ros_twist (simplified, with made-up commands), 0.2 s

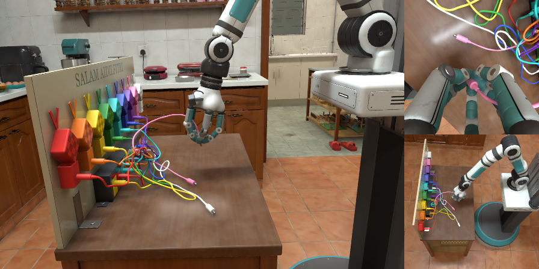R 536 56 920, 25 3 -97, 18 -98 2, 5, tips 0 -11 145, 9 -3 143, 5 8 143, -7 10 145, -15 -5 143. Base. Camera 515 908 1184, 1 -96 -28, -100 0 -4

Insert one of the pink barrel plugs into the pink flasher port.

twist: {linear: {x: 0.026, y: -0.118, z: 0.016}, angular: {x: -0.46, y: -0.42, z: 1.29}}
gripper: {position: 0.034}
thumb: {thumb_x: 0.000, thumb_y: 0.000, thumb_z: 0.000}
index: {index_x: 0.000, index_y: 0.000, index_z: 0.000}
middle: {middle_x: 0.000, middle_y: 0.000, middle_z: 0.000}
ring: {ring_x: 0.000, ring_y: 0.000, ring_z: 0.000}
little: {little_x: 0.000, little_y: 0.000, little_z: 0.000}
cmd_vel: {linear: {x: 0.000, y: 0.000}, angular: {z: 0.00}}
